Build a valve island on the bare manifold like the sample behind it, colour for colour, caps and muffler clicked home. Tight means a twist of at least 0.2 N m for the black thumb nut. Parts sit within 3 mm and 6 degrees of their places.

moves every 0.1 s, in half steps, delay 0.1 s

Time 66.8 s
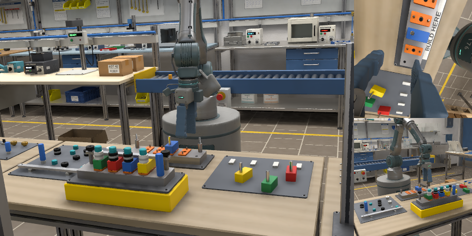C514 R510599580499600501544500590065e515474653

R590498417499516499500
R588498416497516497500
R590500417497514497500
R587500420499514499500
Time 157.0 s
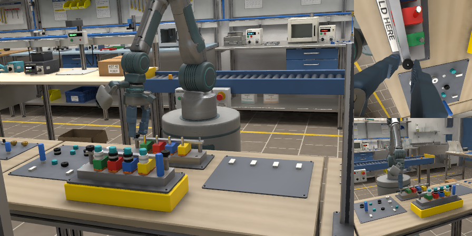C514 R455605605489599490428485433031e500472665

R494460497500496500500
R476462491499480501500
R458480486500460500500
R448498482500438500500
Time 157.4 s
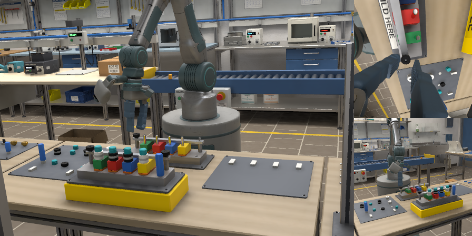C514 R451599604490599488435484426031e499472666

R445508482500426500500
R447512484500420500500
R448512485500420500500
R448512485499420501500
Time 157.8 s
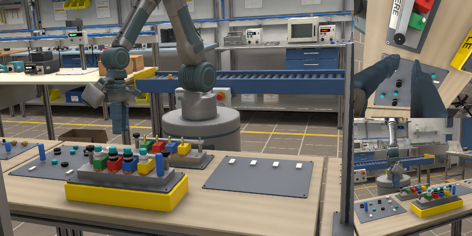C514 R439601600498599486483485403031e489476660

R448512485497418500500
R448512485499418499500
R448510485500420500500
R450510484499420501500
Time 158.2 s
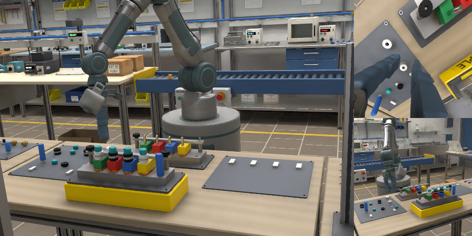C514 R428604596507599486541485410031e477482654

R448510485499420501500
R447512487500420500500
R447512487500420500500
R448512485500420500500
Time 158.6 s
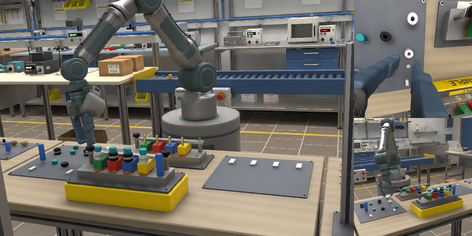C514 R416607593513599492584485449031e467491648

R447512487500420500500
R446516485500424500500
R447522487500432500500
R464528492500454500500
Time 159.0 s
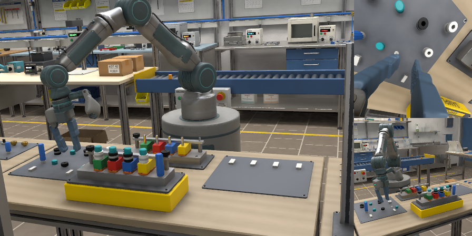C514 R404611589516599501599484503031e458503641

R484530496499480501500
R497518500
R501504501499500501500
hold
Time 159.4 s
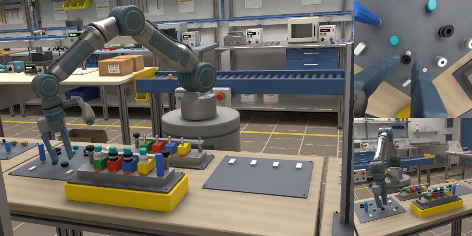C514 R400616588515599503597485518031e455506639

R501496501500500500500
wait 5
R503496500
hold
hold
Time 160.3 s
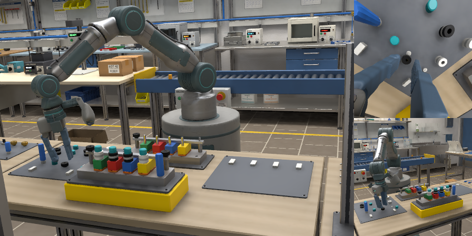C514 R400616588515599503597484518031e455506639

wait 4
R502512504
R502526507
R500528506
R500520503
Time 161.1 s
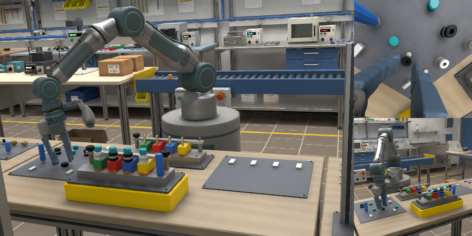C514 R400620589515599503597484518031e454508639

hold
hold
R501496501
hold
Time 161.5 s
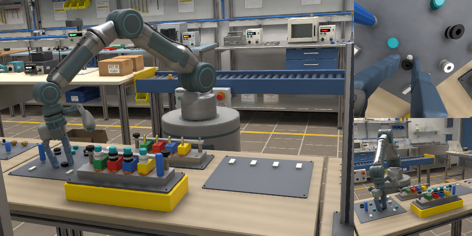C514 R400622589515599503597484518031e453509638

R501498501500502500484
hold
hold
hold
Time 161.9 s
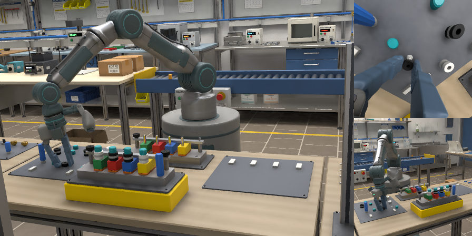C514 R400622589516599503597484517023e453509638

R503492503
R504472501
R506448500500498500490
R516424501500494500500
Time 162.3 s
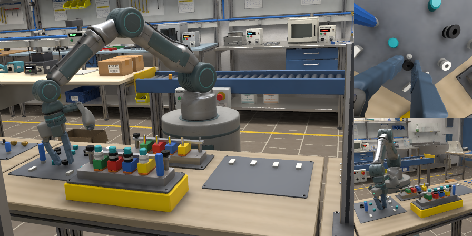C514 R400617589515599503597484518023e455507639

R526410502500488500500
R544412502500472500500
R562426503501454499500
R582444502501442499500
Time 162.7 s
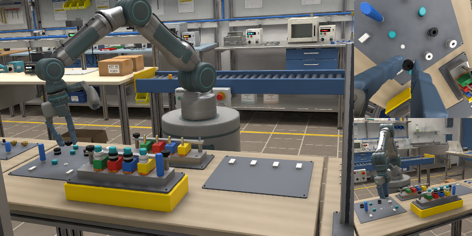C514 R409600589514599505592485537023e464496643

R596458502501434499500
R612474502501426499500
R622488503501422499500
R625496503501420499500
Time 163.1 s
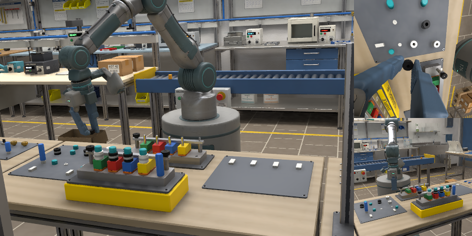C514 R432594589509599513560484579023e480486645

R625496503501420499500
R626496502501420499500
R626498502501420499500
R625498500503420497500
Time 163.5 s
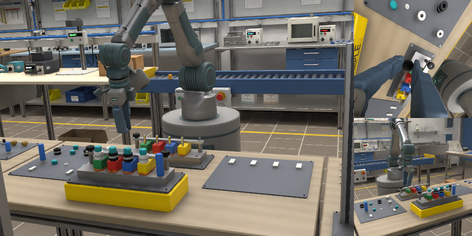C514 R458594589500599517504483599023e496478649

R625498500503420497500
R623498499501420499500
R625496500501420499500
R624496498500422497500
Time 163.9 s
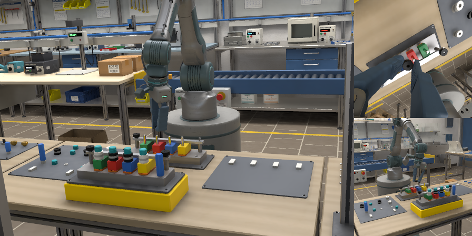C514 R485594589490598515448481583023e509474654

R622500498500426497500
R605512498500444497500
R582522499499464499500
R550532499500484497500
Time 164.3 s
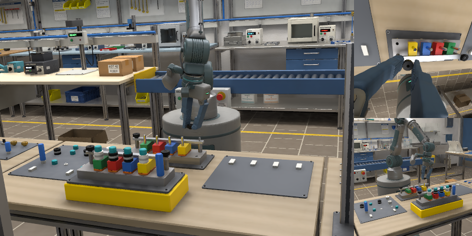C514 R507597589484598510418481553023e517473656

R520534499500496497500
R503522500
hold
hold
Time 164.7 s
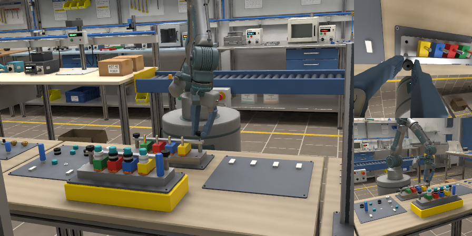C514 R510602588485598510416482552023e518474653

hold
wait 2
R499498501
R497500503
hold
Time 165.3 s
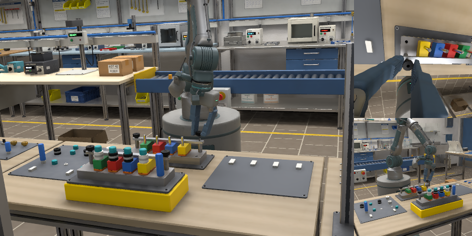C514 R510602589485598510416482552023e518474653

R499498501
hold
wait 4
R501498501501500501500
R501500499503500503500
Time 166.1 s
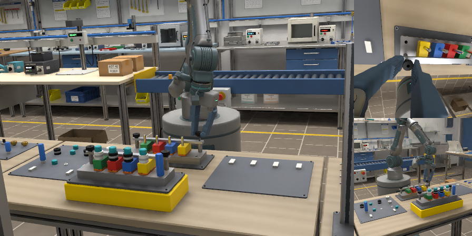C514 R510602588485598510417482552023e518474652

R501504499503498503500
R501506501
R501508501500500500500
R500508503
